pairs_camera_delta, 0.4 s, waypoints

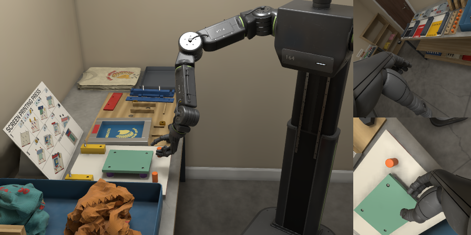R -79 118 1533, -90 33 28, 43 74 52, 30, tips 12 18 104, 19 60 105, 5 61 105, -8 34 55, -18 33 49. L 486 -41 1027, 2 87 48, 59 -40 70, 81, tips 13 10 103, 18 -89 104, 3 -90 105, -11 -90 102, -24 -88 86. Base. Camera 962, -2 -88 -48

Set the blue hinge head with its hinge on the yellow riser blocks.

R: position x=-1 y=+0 z=+0 rotation rx=+0.1 ry=+0.1 rz=+0.1 grip=+1 thumb thumb_x=+0 thumb_y=+0 thumb_z=+0 index index_x=+0 index_y=+0 index_z=+0 middle middle_x=+0 middle_y=+0 middle_z=+0 ring ring_x=+0 ring_y=+0 ring_z=+0 little little_x=+0 little_y=-1 little_z=+1 | L: position x=+0 y=+0 z=+0 rotation rx=-0.1 ry=+0.0 rz=+0.0 | base forward=+0 left=-1 turn_left=-0.2
